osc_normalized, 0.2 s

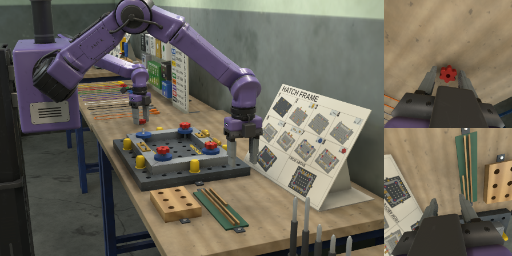R 541 -429 942, 0 0 -100, -100 -3 0, 54. L 434 470 841, 0 0 -100, -81 -58 0, 54. Base. Camera 50 -1551 1384, 28 92 -27, 95 -30 -1

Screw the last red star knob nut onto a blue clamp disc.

[0.000, 0.000, 0.000, 0.000, 0.000, 0.000, -0.15, -0.002, 0.000, -0.003, 0.000, 0.000, 0.000, -0.15, 0.000, 0.000, 0.000]
